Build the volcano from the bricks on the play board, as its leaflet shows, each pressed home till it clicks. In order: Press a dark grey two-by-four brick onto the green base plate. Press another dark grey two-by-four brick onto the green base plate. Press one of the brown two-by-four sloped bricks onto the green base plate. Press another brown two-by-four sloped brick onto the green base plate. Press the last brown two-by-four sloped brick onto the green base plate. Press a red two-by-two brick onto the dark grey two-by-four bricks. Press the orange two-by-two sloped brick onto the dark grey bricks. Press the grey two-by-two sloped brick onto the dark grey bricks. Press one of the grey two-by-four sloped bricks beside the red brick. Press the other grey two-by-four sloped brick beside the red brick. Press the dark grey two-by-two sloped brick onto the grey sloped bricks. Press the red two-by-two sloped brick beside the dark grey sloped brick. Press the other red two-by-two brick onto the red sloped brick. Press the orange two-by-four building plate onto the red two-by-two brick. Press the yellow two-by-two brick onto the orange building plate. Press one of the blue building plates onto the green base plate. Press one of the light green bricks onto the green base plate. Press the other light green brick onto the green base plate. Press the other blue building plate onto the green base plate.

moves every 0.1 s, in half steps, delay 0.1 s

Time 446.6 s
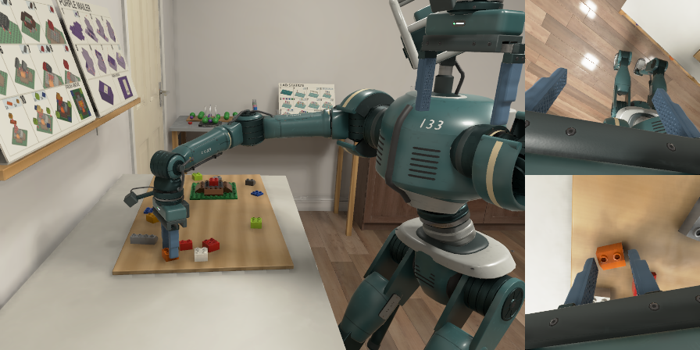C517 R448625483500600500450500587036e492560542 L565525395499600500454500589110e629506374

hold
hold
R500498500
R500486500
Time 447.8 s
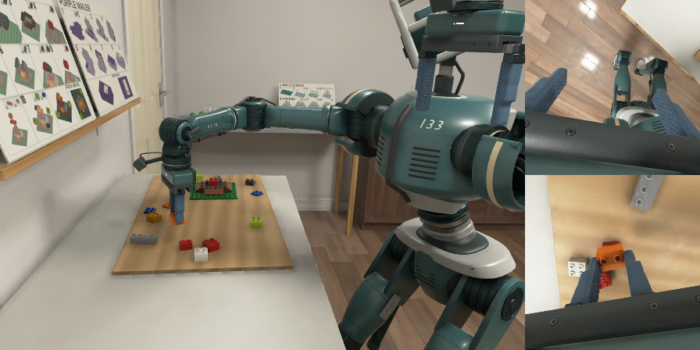C517 R450608499499600500455500590030e494552557 L565525395499600500454500589110e629506374

R524502629501512497500
R522500630500512500500
R522500630500512500500
R522500630502512499500
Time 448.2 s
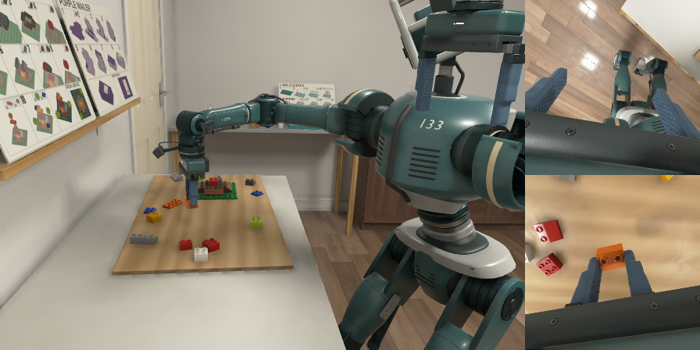C517 R455608527499600499464500593030e504552580 L565525395499600500454500589110e629506374

R522500630501514497500
R523500632499514498500
R522502630500512500500
R522502630502512499500
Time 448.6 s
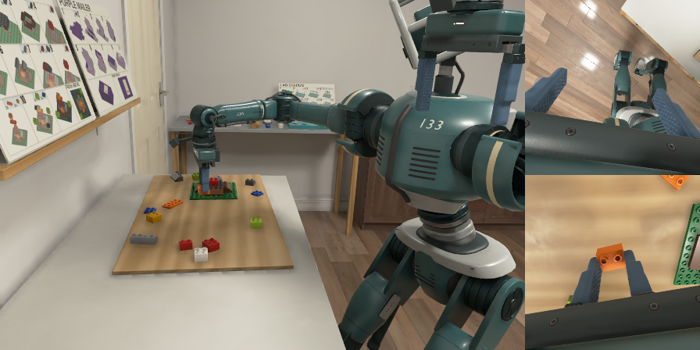C517 R460608555500600499473501596030e519552597 L565525395499600500454500589110e629506374

R522500630502512499500
R522500630502512499500
R522502630500514500500
R522510621500512500500e549504521 Le502500499
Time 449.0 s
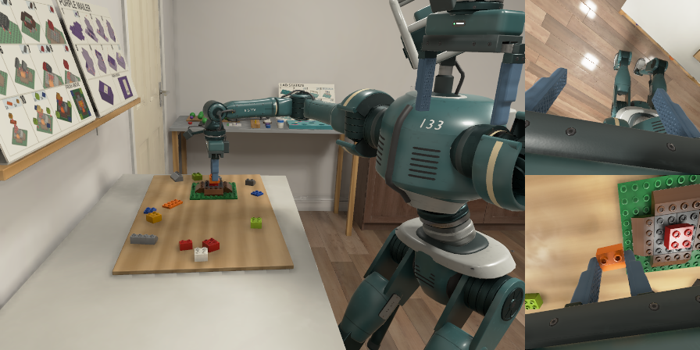C517 R465608583500600500482500598030e534552607 L565525395499600500454500589110e629506374

R520518611502510499500
R514518580502508499500
R508516550
R503508522501502502500
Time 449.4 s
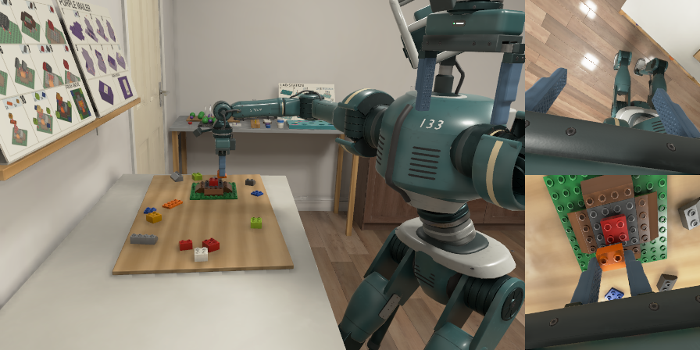C517 R469611603500600500489500599030e542552610 L565525395499600500454500589110e629505374

hold
hold
hold
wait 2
R499500498
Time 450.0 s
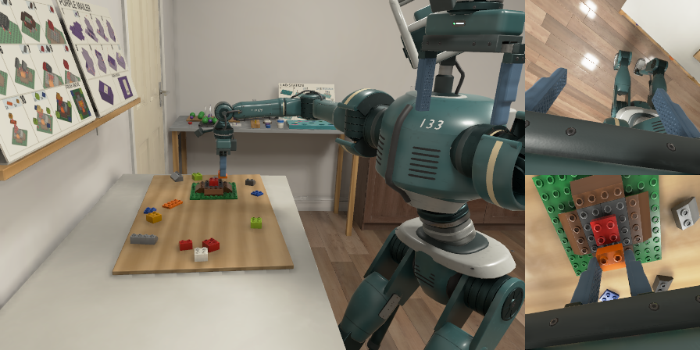C517 R469612605499600500489500599030e544552611 L565525395499600500454500589110e629505374

hold
R499500498
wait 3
R502502499
R504506501
hold
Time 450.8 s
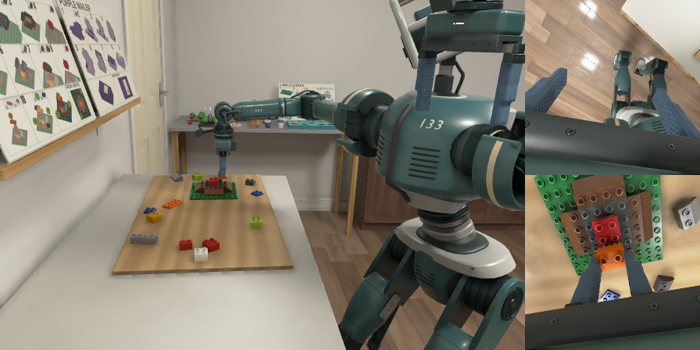C517 R469612604499600500489500599030e543552611 L565525395499600500454500589110e629505374

R500506500
R500514500
R500524500
R498524501
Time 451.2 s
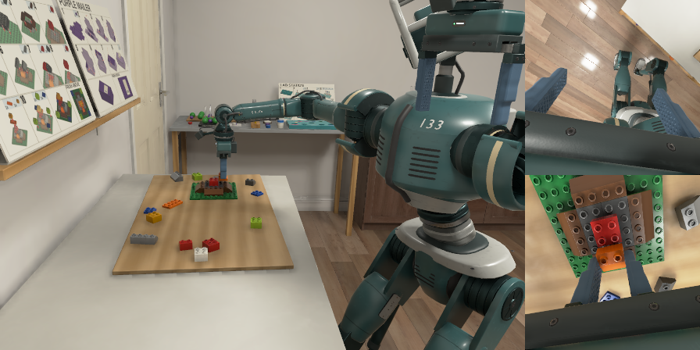C517 R469615604499600500489500599030e544552611 L565525395499600500454500589110e629505374

R498520501
R500520500
R502520499
R502524499
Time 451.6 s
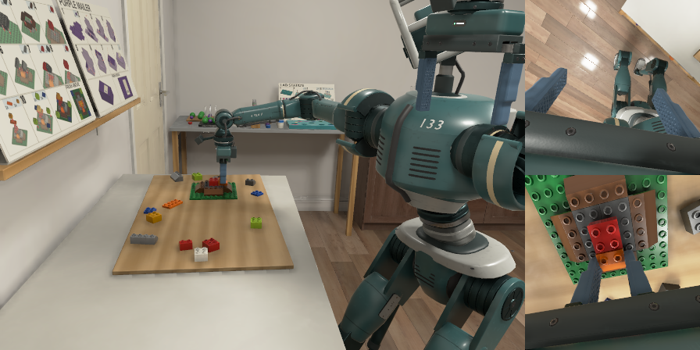C517 R469619604499600500490500599030e543552610 L565525394499600500454500589110e629505374

R502526499
R502526499501500497500
hold
R502516499
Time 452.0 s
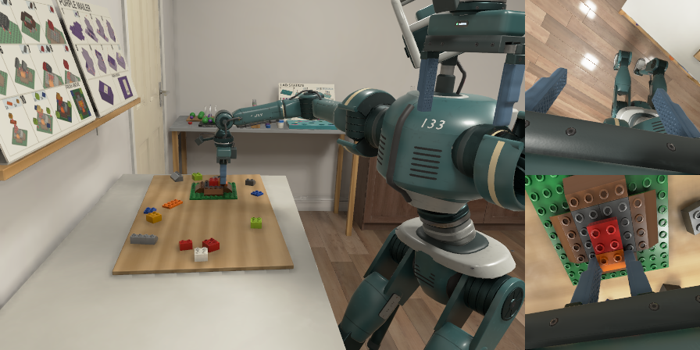C517 R469619604499600500490500599030e542552610 L565525394499600500454499589110e629505374

R503506501
R502504499
hold
hold
hold
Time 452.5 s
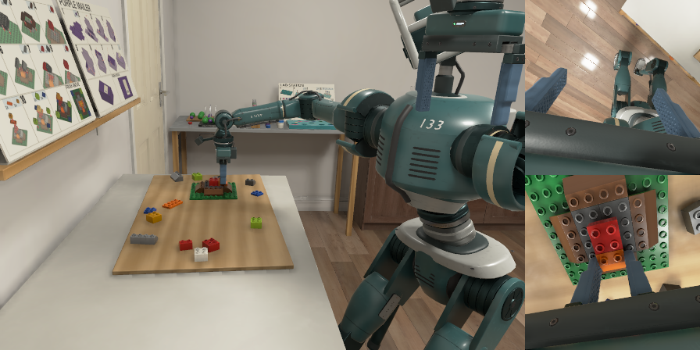C517 R469619604499600500490500599030e543552610 L565525395499600500454500589110e629505374

R500500500500500500500
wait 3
R500500500500500500510
R500500500500500500508
hold
hold
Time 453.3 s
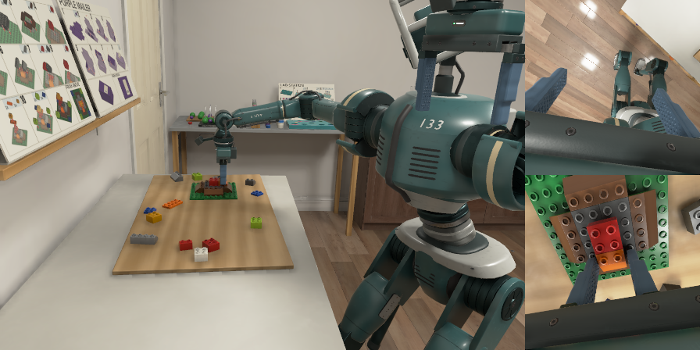C517 R469619604499600500490500599038e543552610 L565525395499600500454500589110e629505374

hold
R500492500
R500480500
R500468500
R501464502
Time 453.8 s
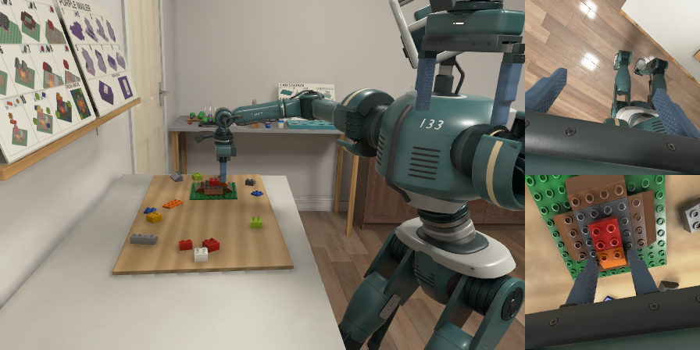C517 R469615604499600500490500599038e543551611 L565525395499600500454500589110e629505374

R499474509500510500500
R496490518500524500507
R489498537499548498500
R481500557499572498500
